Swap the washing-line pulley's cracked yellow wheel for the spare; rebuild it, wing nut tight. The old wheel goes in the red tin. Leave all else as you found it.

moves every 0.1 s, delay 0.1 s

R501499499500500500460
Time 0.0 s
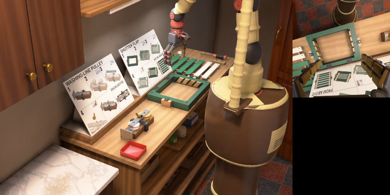C529 R543728772500600500434500425132e587581716

R499499496500500500460
R495499490500499501460
R489500479
R482502467500498500500
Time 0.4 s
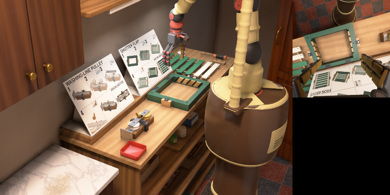C529 R540728767500600500434500425127e586580714

R476503458500497500460
R473503454500497500460
R473503453500497501460
R474504453499497501460
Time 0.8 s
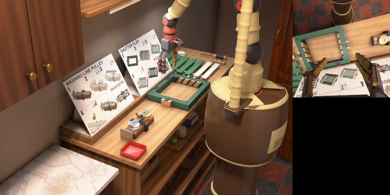C529 R529730748500600501437501422092e581580706

R474504454499497501460
R474503454499497501500
R474503454499497501500
R474503454499497500500
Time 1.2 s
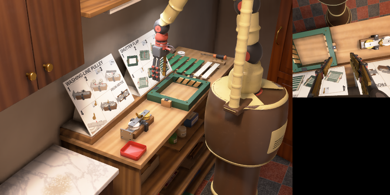C529 R517732728500600501441501419055e575580697

R473503454499497500500
R473503454499497501500
R474504454
R474504454498498501500
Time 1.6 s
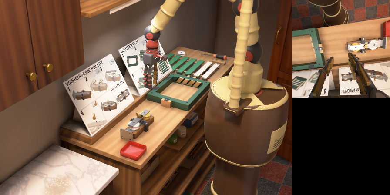C529 R506735708501600501444501417052e568582689

R474506454498497501500
R474508455499497501500
R478510461499497501500
R483512470
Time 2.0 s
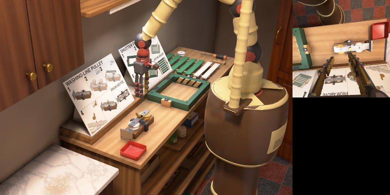C529 R495739689500600501448501415052e559586680

R489512480499499501500
R495510490
R499507496
R501504499
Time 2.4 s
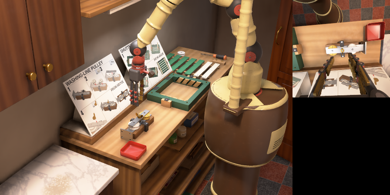C529 R491744683500600501448500414052e555590678

R502502500
hold
R501499500
hold
hold
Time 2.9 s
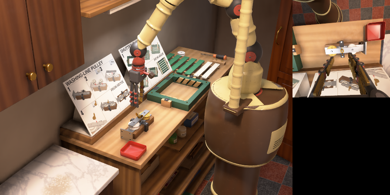C529 R491745683500600500448500414052e554591678

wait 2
R502498500
R503497500
R503497500
hold
R502498500
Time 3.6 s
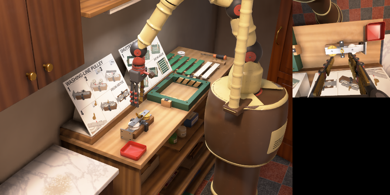C529 R492744683500600500448500414052e555590678

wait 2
R502502499500499500500
R504508497
R505519495500498500500
R505529494500497500500
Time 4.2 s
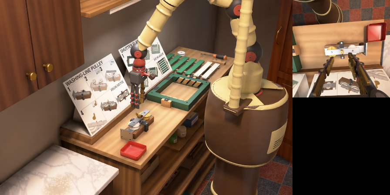C529 R492749682500600500450500414052e552593678

R505530495
R503525497
R502516499
R503511500500500501460
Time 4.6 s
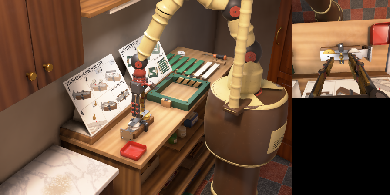C529 R493760681500600500451500413052e546600677

R502505500500500501460
R502503500500500500460
hold
R501500500
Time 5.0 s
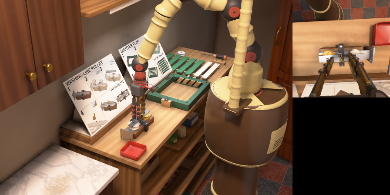C529 R493763681500600500451500413051e545601678

R501499500500500500460
R502498500500500500460
R502497500500500501463
hold
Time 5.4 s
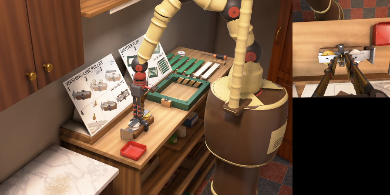C529 R493763681500600500451500413019e545601678

hold
hold
R501499500500485500500
R501499500500469500500
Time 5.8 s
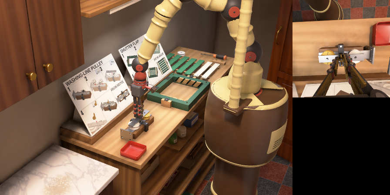C529 R493763681499600500459500409016e545601678

R501499500500457500500
R501498500500450500500
R501498500500446500500
R501498500500445500500
